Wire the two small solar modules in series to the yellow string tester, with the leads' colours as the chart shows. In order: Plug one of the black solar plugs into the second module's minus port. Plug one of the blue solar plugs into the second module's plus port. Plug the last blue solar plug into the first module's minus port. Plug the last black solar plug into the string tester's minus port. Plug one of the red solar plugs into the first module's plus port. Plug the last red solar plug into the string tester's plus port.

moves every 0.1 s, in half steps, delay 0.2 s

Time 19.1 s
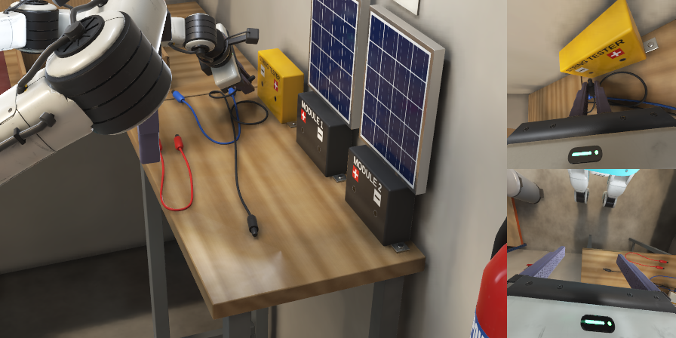C531 R465623482500600500472500596128e472568408 L498680648533569565528559424016e404623585

hold
hold
hold
hold
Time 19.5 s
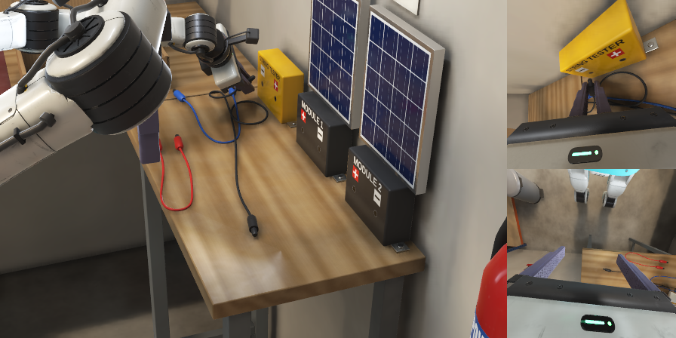C531 R465623482500600500472500596128e472568408 L498680648533569565528559424016e404623585

hold
hold
hold
hold
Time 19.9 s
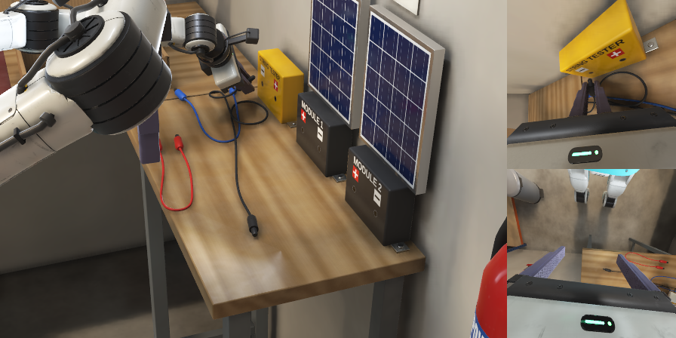C531 R465623482500600500472500596128e472568408 L498680648533569565528559424016e404623585

hold
hold
hold
hold
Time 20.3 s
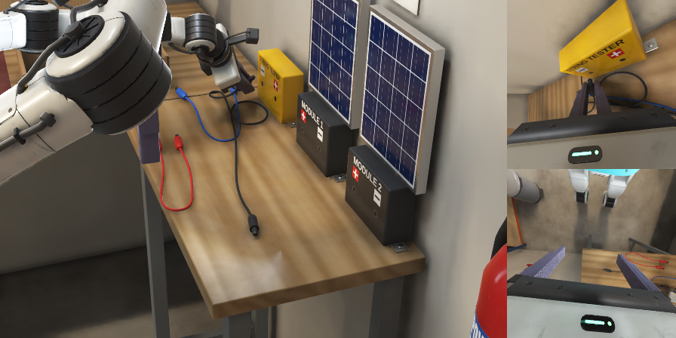C531 R465623482500600500472500596128e472568408 L498680648533569565528559424016e404623585

hold
hold
hold
hold
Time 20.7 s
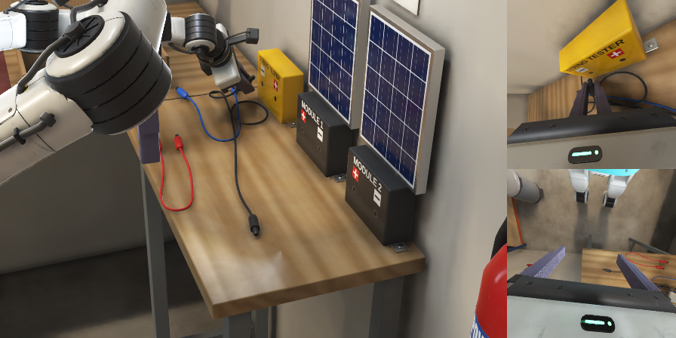C531 R465623482500600500472500596128e472568408 L498680648533569565528559424016e404623585

hold
hold
hold
hold
hold
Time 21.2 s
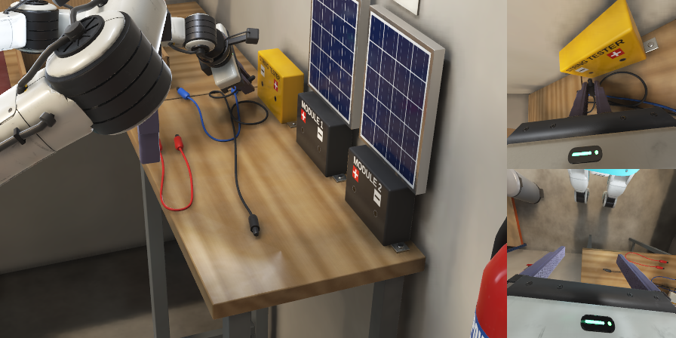C531 R465623482500600500472500596128e472568408 L498680648533569565528559424016e404623585

hold
hold
hold
hold
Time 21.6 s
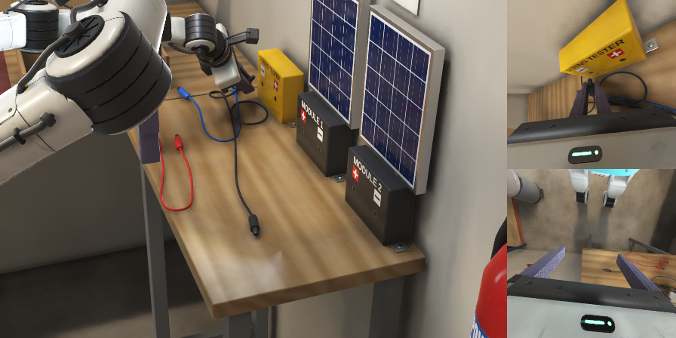C531 R465623482500600500472500596128e472568408 L498680648533569565528559424016e404623585

hold
hold
hold
hold
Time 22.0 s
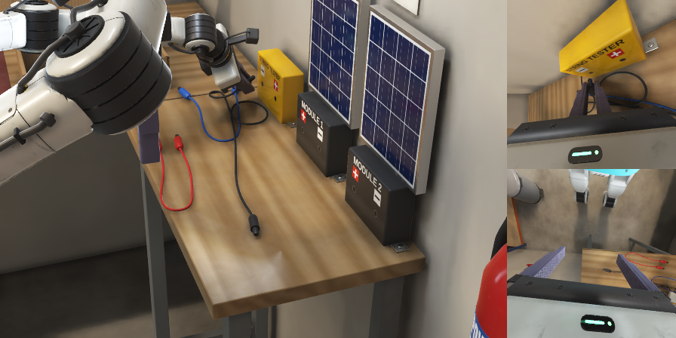C531 R465623482500600500472500596128e472568408 L498680648533569565528559424016e404623585

hold
hold
hold
hold
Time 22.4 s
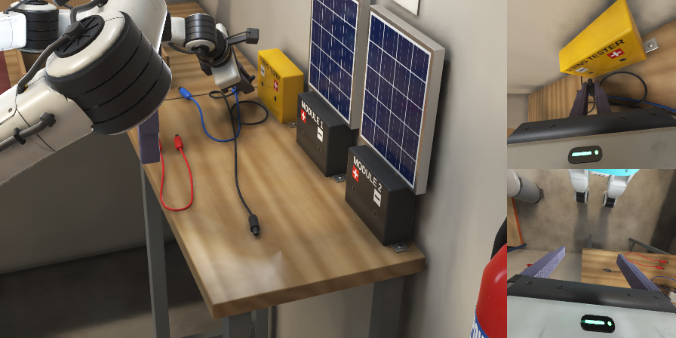C531 R465623482500600500472500596128e472568408 L498680648533569565528559424016e404623585

hold
hold
hold
hold
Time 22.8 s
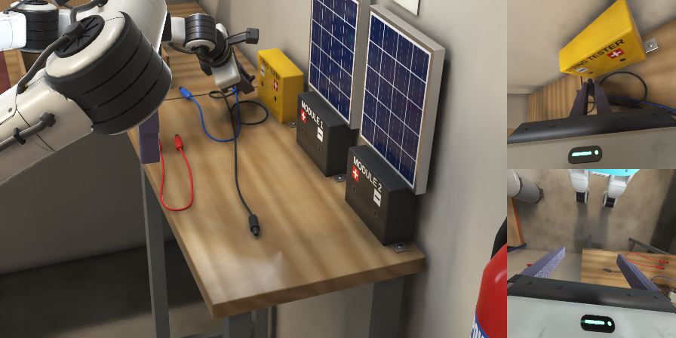C531 R465623482500600500472500596128e472568408 L498680648533569565528559424016e404623585

hold
hold
hold
hold
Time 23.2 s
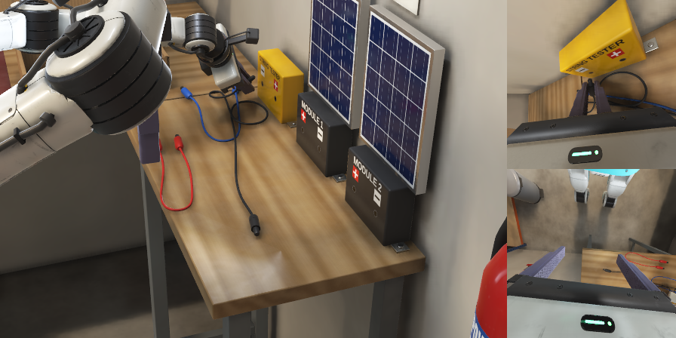C531 R465623482500600500472500596128e472568408 L498680648533569565528559424016e404623585

hold
hold
hold
hold
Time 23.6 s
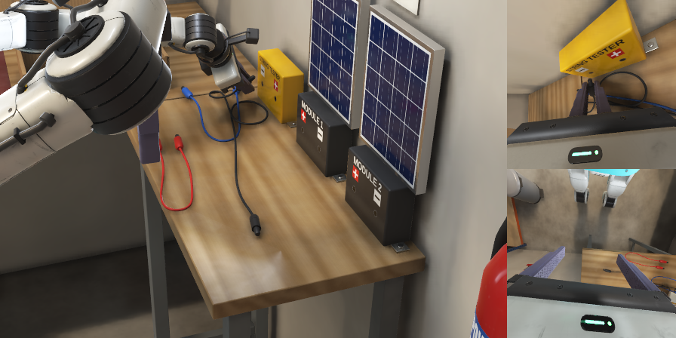C531 R465623482500600500472500596128e472568408 L498680648533569565528559424016e404623585

hold
hold
hold
hold
